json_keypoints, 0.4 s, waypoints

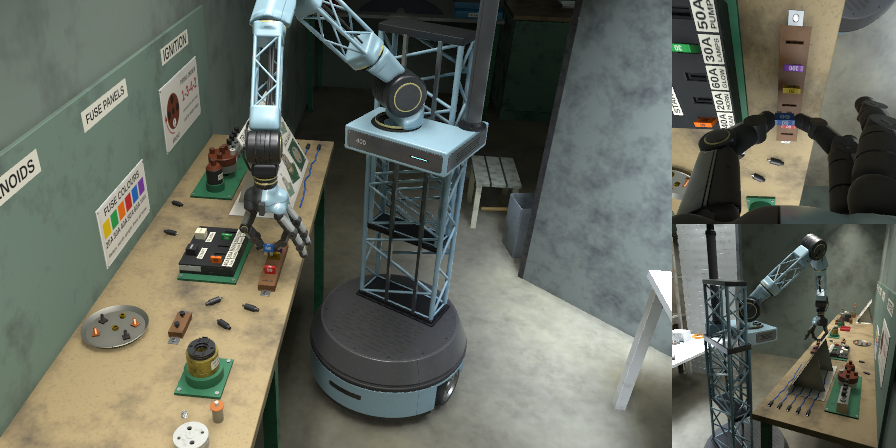R 643 -43 92, 0 0 -100, -48 87 0, 22, tips 0 -23 175, 30 100 174, 0 23 177, -30 100 174. Camera 1707 895 1003, -71 -48 -52, -57 82 2
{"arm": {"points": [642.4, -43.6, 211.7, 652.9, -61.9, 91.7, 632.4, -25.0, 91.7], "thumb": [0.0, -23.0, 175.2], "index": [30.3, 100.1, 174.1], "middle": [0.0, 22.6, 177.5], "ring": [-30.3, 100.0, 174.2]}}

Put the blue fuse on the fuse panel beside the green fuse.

{"arm": {"points": [659.9, -135.6, 227.4, 666.5, -147.4, 107.3, 653.0, -123.1, 107.4], "thumb": [0.0, -0.8, 165.7], "index": [30.3, 95.6, 175.9], "middle": [0.0, -11.5, 161.6], "ring": [-30.3, 97.2, 175.8]}}
